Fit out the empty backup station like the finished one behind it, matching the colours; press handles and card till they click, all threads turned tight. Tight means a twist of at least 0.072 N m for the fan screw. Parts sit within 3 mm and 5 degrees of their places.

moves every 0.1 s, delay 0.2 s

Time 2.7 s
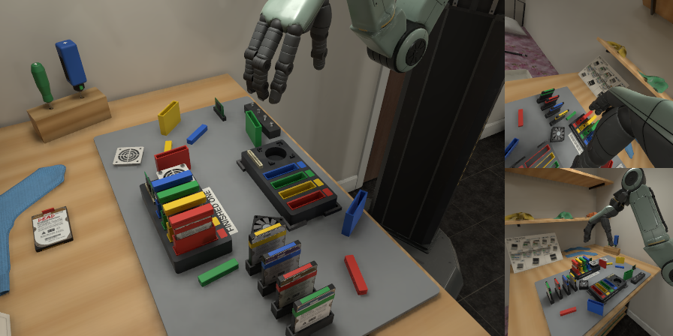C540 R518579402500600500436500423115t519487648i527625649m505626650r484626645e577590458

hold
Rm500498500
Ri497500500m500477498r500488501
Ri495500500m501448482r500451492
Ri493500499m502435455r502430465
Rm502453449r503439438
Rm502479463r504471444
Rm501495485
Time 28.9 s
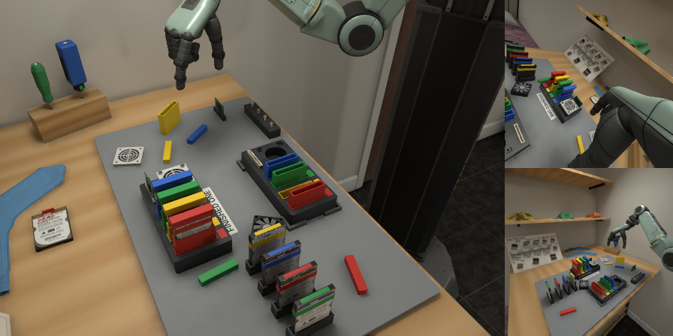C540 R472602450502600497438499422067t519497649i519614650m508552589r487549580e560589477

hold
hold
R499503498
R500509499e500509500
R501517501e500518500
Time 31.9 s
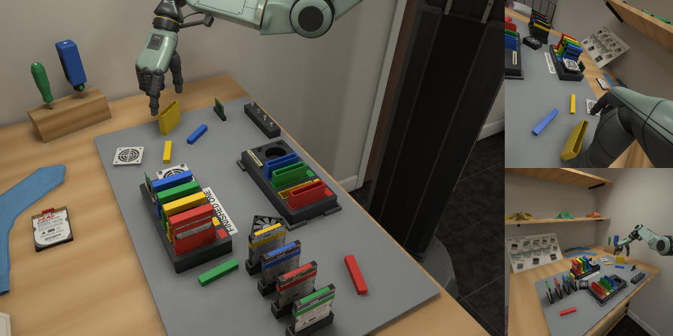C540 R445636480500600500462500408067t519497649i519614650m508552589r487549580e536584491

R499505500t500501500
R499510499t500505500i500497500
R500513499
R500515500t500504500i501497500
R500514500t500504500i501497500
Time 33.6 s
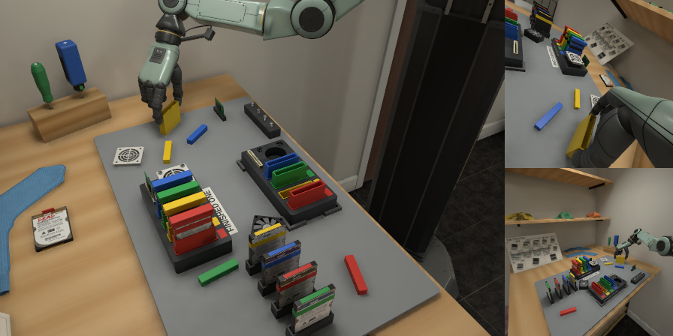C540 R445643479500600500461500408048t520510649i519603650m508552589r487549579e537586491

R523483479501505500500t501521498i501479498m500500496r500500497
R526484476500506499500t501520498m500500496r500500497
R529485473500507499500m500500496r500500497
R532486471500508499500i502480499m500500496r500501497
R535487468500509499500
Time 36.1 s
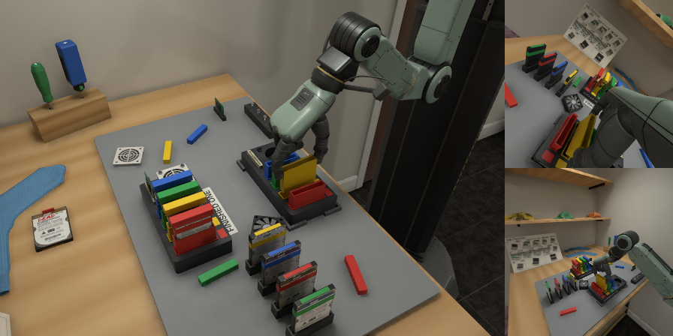C540 R524631408506600503411507454047t520512649i519602650m508554576r486552567e602616470

R501508500
R500505500
R499504500
R498503499499500501500
R500503500498500503500
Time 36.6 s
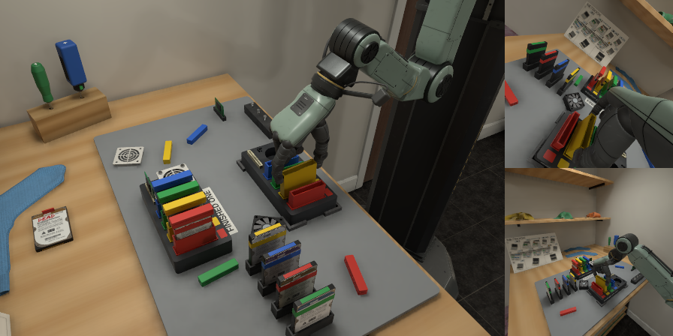C540 R524634408506600503411507454047t520512649i519602650m508554576r486552567e604617471

R502505501498500504500
R503512501498500504500
R502517501
R501513501
R500507500t500522498
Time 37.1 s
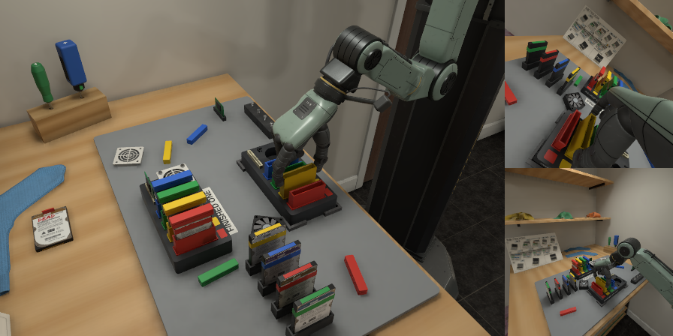C540 R524638408501600501411501454047t520512648i519602650m508554576r486552567e608617474

hold
hold
R500499500500500501500
hold
R500500500
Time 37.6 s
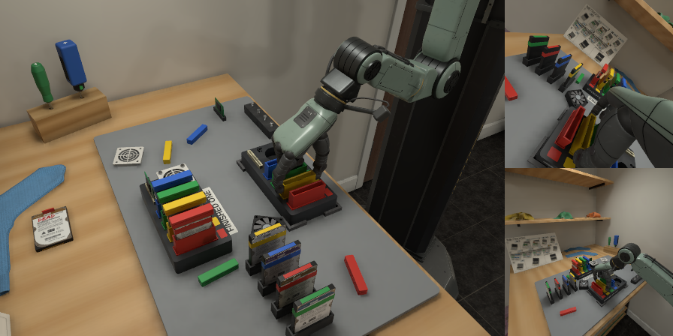C540 R524642408501600500411501454047t519512648i519602650m508554576r486552567e610617476

Rt501516499i502485499
R500501500t500505500i500495500
Rt500499500i500501500
hold
Rt500499500i500501500
hold
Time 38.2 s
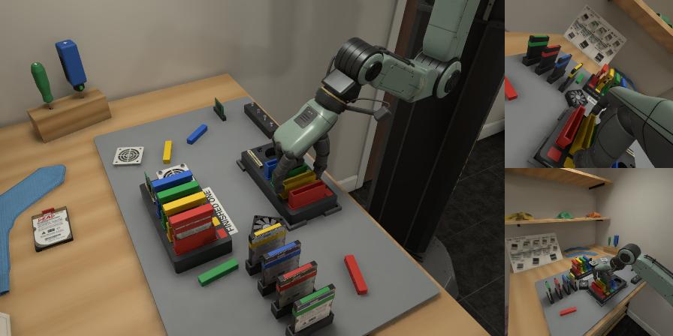C540 R524642408500600500411500454050t519510648i519603650m508554576r486552567e611617476

Rt500497500i500503500
R500496500t500492500i500507500m500499504r500499504
R500489499t500489500i500510500m500500507r500499506
R498480494m500500507r501499506
R494473487t501496500i500503500m500500507r501499507
R487471471m500499506r500499506
R480472455m500499505r500498505
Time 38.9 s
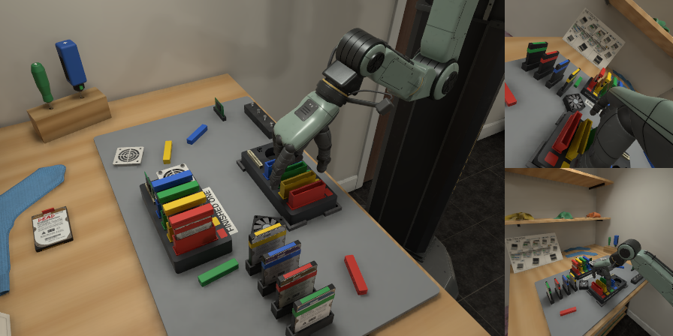C540 R523634405499600500411500454066t519498649i519614650m508554584r487550574e606617472

R477478446r500499503
R476484444m500500502
R477491446
R479497451
R485505466
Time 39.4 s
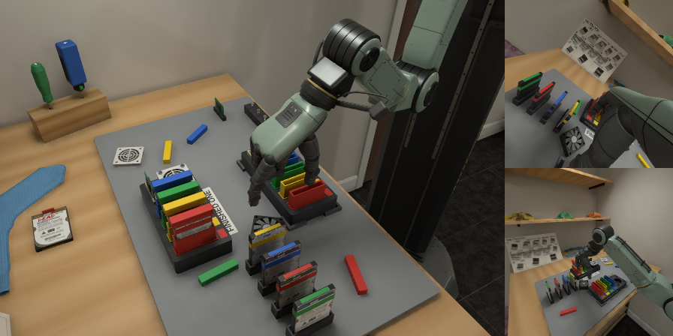C540 R512623380500600501411501454066t520498649i519614650m508553589r487549579e588612454

R492509480
R497507493
R499503499
hold
R500501501500500500500
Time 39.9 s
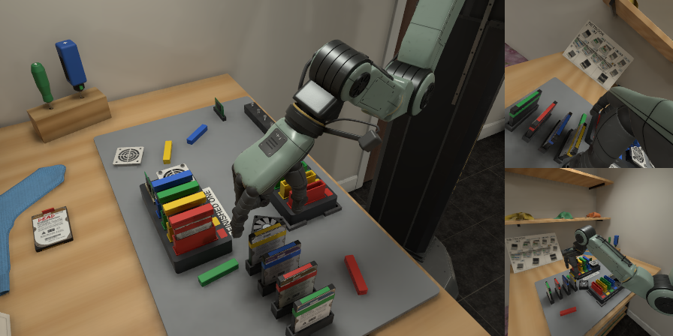C540 R507626367500600501411500454066t520498649i519614650m508553590r487549580e581607442

R500501500t500502500i500499500
R500506500t500505500i500496500
R500512501t500505500
R500517501t500505500i500496500
R500519500t499505500i500496500
